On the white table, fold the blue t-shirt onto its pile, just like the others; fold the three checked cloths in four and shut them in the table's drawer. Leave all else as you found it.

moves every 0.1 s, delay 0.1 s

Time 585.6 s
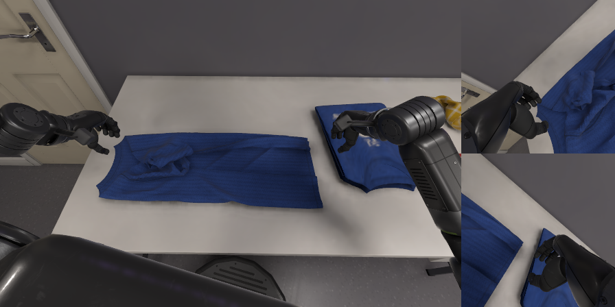C555 R577618341500600500501500600034t515522624i521571625m504571625r488572622l473573609e610602252 L417616339502600509482509402040t515481625i521426625m504426626r488425622l472423609e386504278 E515554

B491481535
B489476544
B487471551
R501499499 B485467558
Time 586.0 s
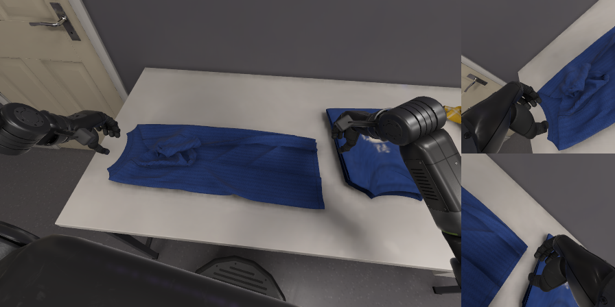C555 R577618341500600500501500600034t515522624i521571625m504571625r488572622l473573609e610602252 L417616339502600509482509402040t515481625i521426625m504426626r488425622l472423609e386504281 E515554

B484464564
B483461570
B483458575
B481455581
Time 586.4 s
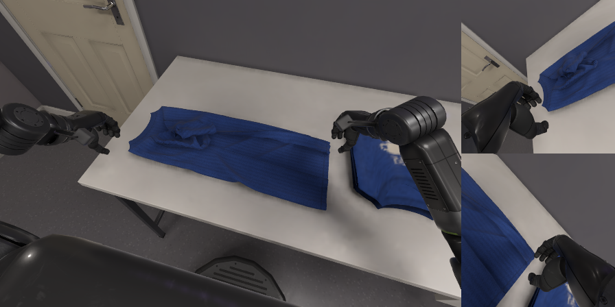C555 R577618341500600500501500600034t515522624i521571625m504571625r488572622l473573609e609602252 L417616339502600509482509402040t515481625i521426625m504426626r488425622l472423609e386504283 E515554

B481454582
B480453584
B480451587
B480451587
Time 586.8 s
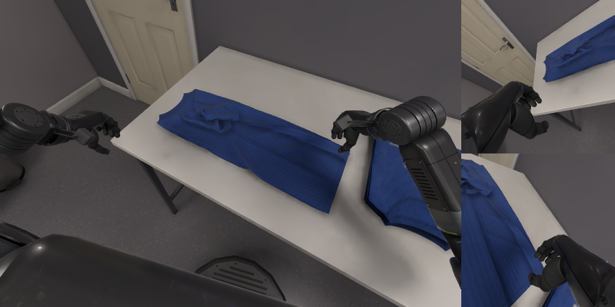C555 R577618341500600500501500600034t515522624i521571625m504571625r488572622l473573609e609602252 L417616339502600509482509402040t515481625i521426625m504426626r488425622l472423609e386504283 E515554

B481452586
B481454583
B481455581
B481456578
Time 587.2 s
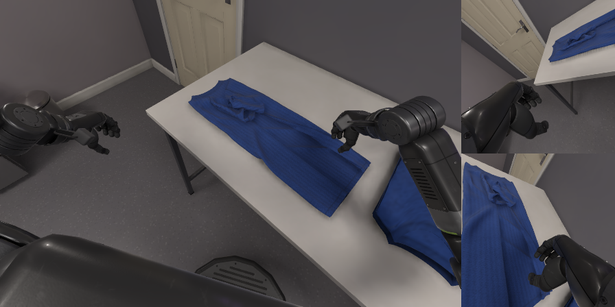C555 R577618341500600500501500600034t515522624i521571625m504571625r488572622l473573609e608602252 L416616339502600509482509402040t515481625i521426625m504426626r488425622l472423609e385504283 E515554

B482459574
B484462568
B486466561
B487469555
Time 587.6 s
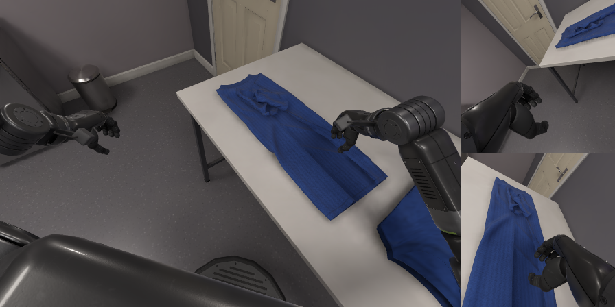C555 R577618342500600500501500600034t515522624i521571625m504571625r488572622l473573609e609602253 L416615340502600509482509402040t515481625i521426625m504426626r488425622l472423609e385505282 E515554

B488474548
B490479539
B492483531
B494488522
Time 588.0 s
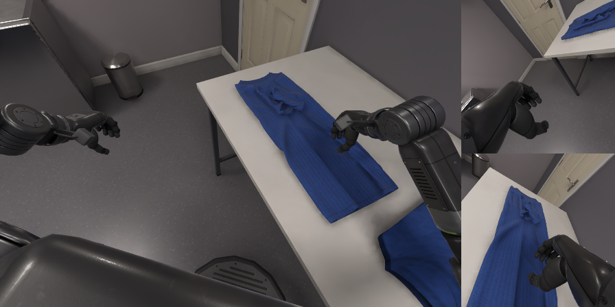C555 R576618341500600500501500600034t515522624i521571625m504571625r488572622l473573609e609602253 L416615340502600509482509402040t515481625i521426625m504426626r488425622l472423609e385504280 E515554

B496493513
hold
hold
hold
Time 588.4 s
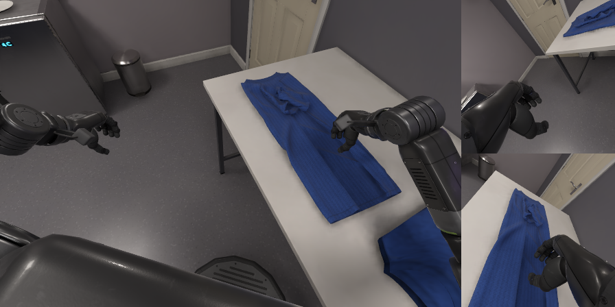C555 R576618341500600500501500600034t515522624i521571625m504571625r488572622l473573609e609602254 L416616339502600509482509402040t515481625i521426625m504426626r488425622l472423609e386504278 E515554

hold
hold
hold
R516502492500494500500t500499500i500501500m500501500r500501500l500502500
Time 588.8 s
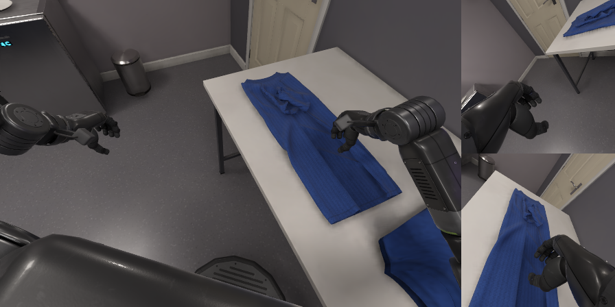C555 R577618341500600500501500600034t515522624i521571625m504571625r488572622l473573609e610602253 L416616339502600509482509402040t515481625i521426625m504426626r488425622l472423609e386504277 E515554

R531505485500488500500t500498500i500502500m500502500r500502500l500503500
R542507481500485500500i500502500r500502500
R541506481500485501500t500497500i500502500m500502500r500502500l500502500
R540506482500485500500t500498500i500502500m500502500
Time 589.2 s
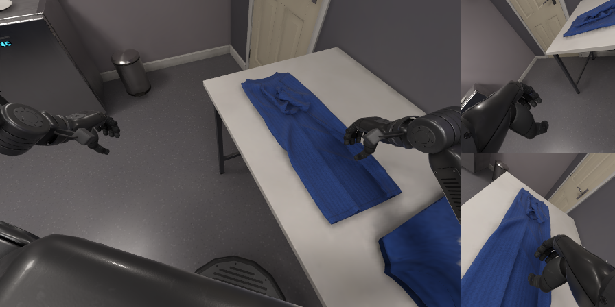C555 R588621336500600500485500599037t515521624i521573625m504573625r488574622l472576609e616600245 L416616339502600509482509402040t515481625i521426625m504426626r488425622l472423609e386504278 E515554

R540506482500485500500t500498500i500502500m500502500r500502500l500502500
R539506482500485500500i500502500r500502500
R538506482500485500500t500498500i500502500m500502500r500502500l500502500
R538508482500485500500t500498500r500502500
